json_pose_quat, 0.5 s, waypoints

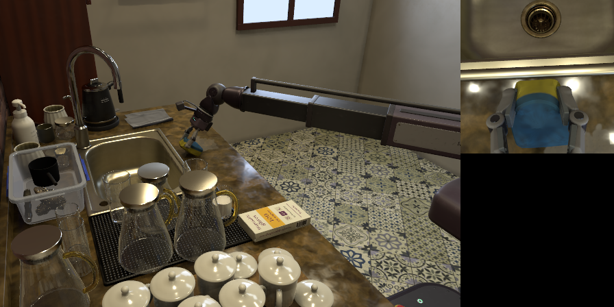R 725 676 851, 0 60 -80, 100 0 0, 37. Camera -418 1051 1454, 79 -38 -48, -42 -91 1
{"arm": {"position": [0.725, 0.676, 0.851], "rotation": [0.225, -0.670, -0.671, -0.225], "gripper": 0.037}}

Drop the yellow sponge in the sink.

{"arm": {"rotation": [0.225, -0.670, -0.671, -0.224], "gripper": 0.036}}
